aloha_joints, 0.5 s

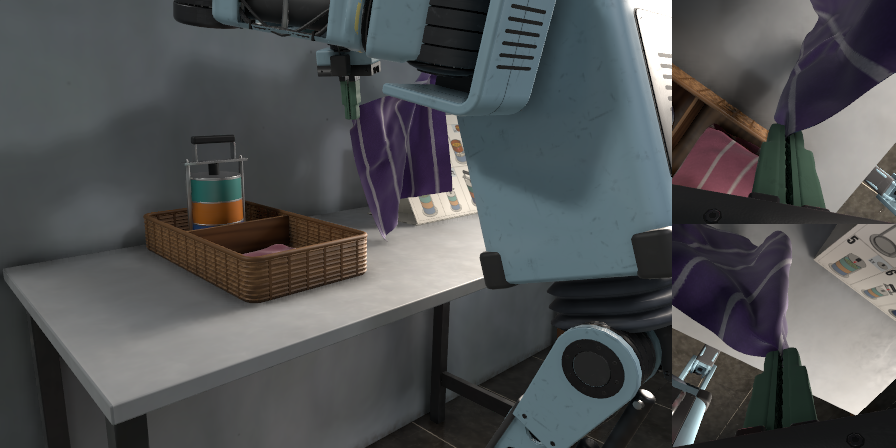R joints 137 37 -91 105 118 -105 26, 406 -171 384, -5 -7 -100, 70 -72 1, 2. L joints 121 33 -86 115 100 -83 16, 411 65 283, 9 -19 -98, -92 -39 -1, 2. Torso joints 469. Base. Camera -379 793 304, 74 -64 -22, -66 -76 0
[2.106, 0.569, -1.507, 2.013, 1.743, -1.451, 0.286, 0.02, 2.392, 0.652, -1.581, 1.834, 2.061, -1.826, 0.457, 0.02, 0.469, 0.000, 0.000, 0.000]

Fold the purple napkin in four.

[2.249, 0.452, -1.508, 1.981, 1.956, -1.724, 0.120, 0.00, 2.299, 0.739, -1.515, 2.071, 2.008, -1.815, 0.093, 0.00, 0.469, 0.000, 0.000, 0.000]
